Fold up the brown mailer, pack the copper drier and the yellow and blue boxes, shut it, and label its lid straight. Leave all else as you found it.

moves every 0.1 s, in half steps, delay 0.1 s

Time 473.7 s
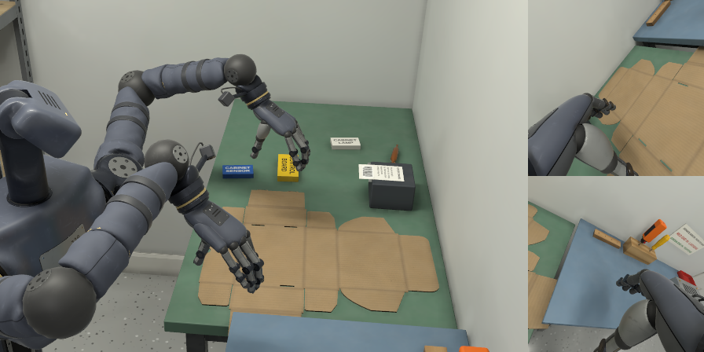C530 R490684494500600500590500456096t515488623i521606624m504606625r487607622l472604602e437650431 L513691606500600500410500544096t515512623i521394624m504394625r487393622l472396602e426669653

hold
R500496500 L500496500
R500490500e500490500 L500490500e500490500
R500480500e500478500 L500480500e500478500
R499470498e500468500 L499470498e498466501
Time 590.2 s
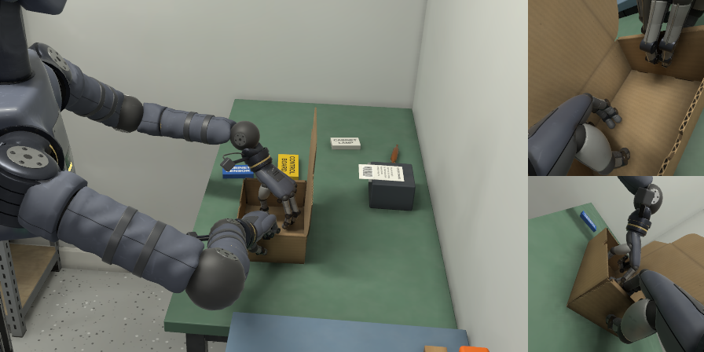C530 R506729574537587532515460590012t515534623i523560625m507563625r490543557l478542551e487664463 L514736611500600500416500554040t514481624i523425625m506428625r490458559l479459554e419683648

R503500498523502499500 Lt501497500l500501501
Rt507529487i498482493m498483491 Lt501498501i501501501r500501502l500501502
R502496503507500500500
Ri498486494m499485492 Lt501496500
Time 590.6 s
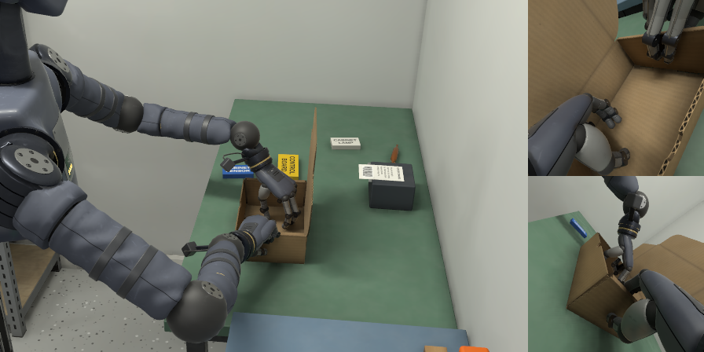C530 R506729573538583542516450585006t515536622i524554624m506559624r490543556l478542551e480675457 L514736611500600501416500554040t514481624i523425625m506427625r490459560l478460555e419684648

Lt501497500
R501498504500498500500 Lt501498500r500500501
R500498507488498501500t506530486i496488495 Lm500499500l501500501
R501500509475498502500 Lt501499500r500500502
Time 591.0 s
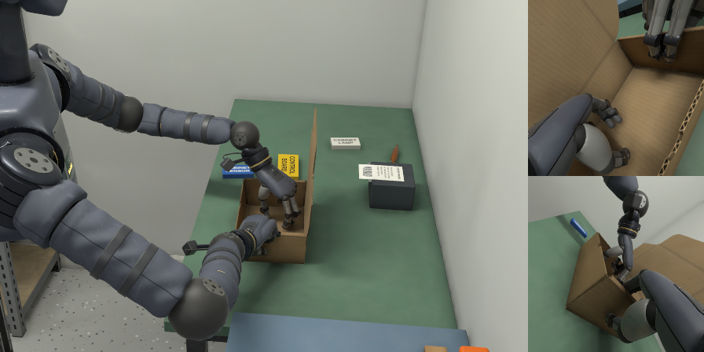C530 R506729573537584540516452586006t515536622i524554624m508559624r490543556l478542551e481674458 L514736611501600500416500554040t514481624i523426625m506427625r490459562l478460555e419684648

R501502509468500502500 Ll500500502
R501502509467500501500e544408562
R501506509466500503500t506530486i497484494m497483492r499501500 Lt501497500
R503510508466500503500 Lt501496500r500500499l501500499
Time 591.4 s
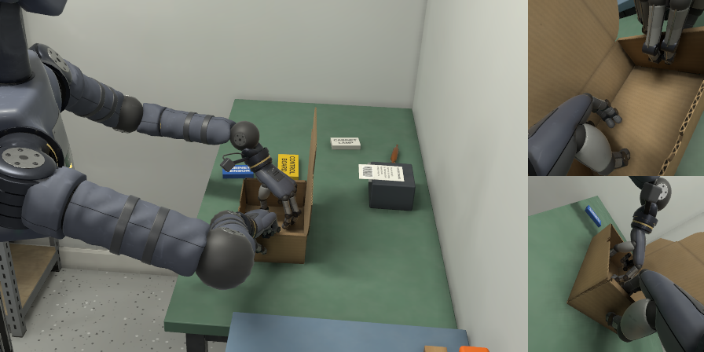C530 R506729574537591521516472595005t516537622i523555625m508558623r491542555l478542551e490658468 L514736611501600500416501554041t514482623i523426625m506426625r490459563l478460557e419684648

R502518506478500503500 Lm500501500
R502526503t505531485i497483493m497484491
R502534499 Li500501500r500500499l500500499
R502540499t503532484i496484492m497488493 Lt501497500i500502500
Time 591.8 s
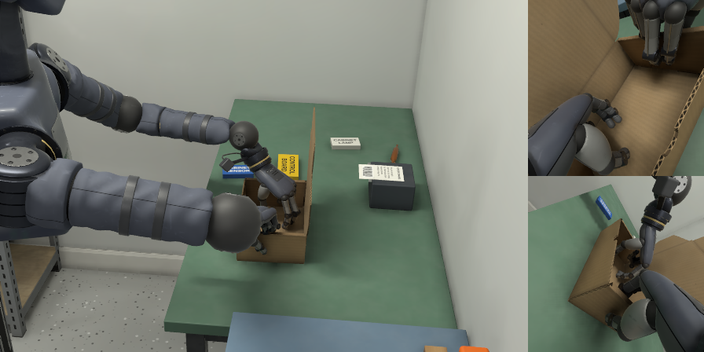C530 R506729574537592510516483597004t516536623i526552625m509556623r490543555l478542551e493648477 L513736611501600500416501553040t514480623i523425625m506427625r490459562l479460556e419684648

R502540499 Ll500500499
R502540499
Ri492486494
hold
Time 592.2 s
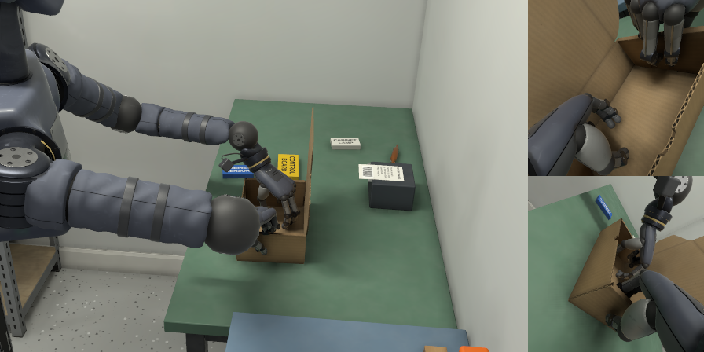C530 R506729574538592510516482597003t515536623i528552625m507556623r490543555l478542551e493649477 L513736611501600501415501553040t513480623i523425625m506427625r490459562l479460555e419684648

hold
hold
hold
R502518499493500504500
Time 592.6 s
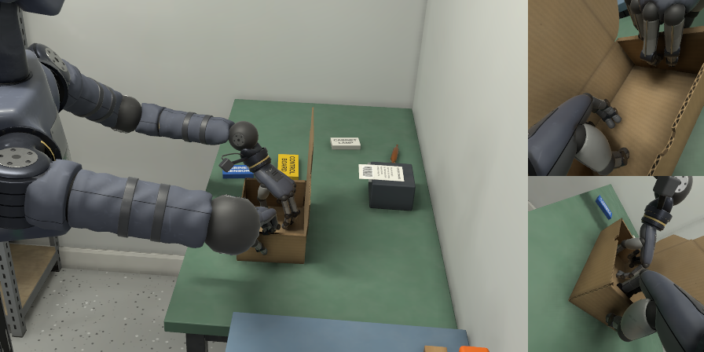C530 R506729574538592510516482597003t515536623i528552625m507556623r490543555l478542551e493649477 L513736611501600501415501553040t513480623i523425625m506427625r490459562l479460555e419684648

R501500497489500505500
R502498499
hold
Lr499499499
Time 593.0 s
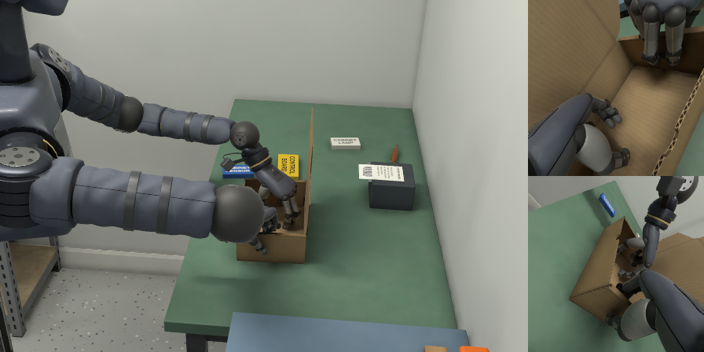C530 R506729574536593506517487598004t516537623i529553626m507557624r490543555l478542551e494645479 L514736611501600500416501554040t514481623i523426625m506427625r490459562l479460555e419684648

Ri491484492m498486493
R502498499498500501500t502523490i492487494m498489495
R502496499496500501500t501508497i498496498m500496498
R503494501493500500500t501499500i502500500m501500500
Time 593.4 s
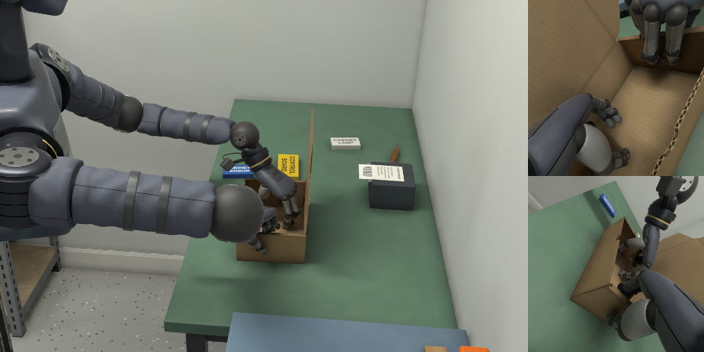C530 R506729574536593506517488598004t515537623i525555626m506558624r490543555l478542551e494645479 L514736611501600500416501554040t514481623i523426625m506427625r490459561l479460555e419684648

R504490499493500500500t501497500i503501499m501502499
R503484501491500501500t500496500i502502499m500502499
R504450502489502502500t500496500i501503499m500503499e503450508
R507420503489504502500t500488501i499515499m500513500r500498504l501498502e501440497 Le492510496
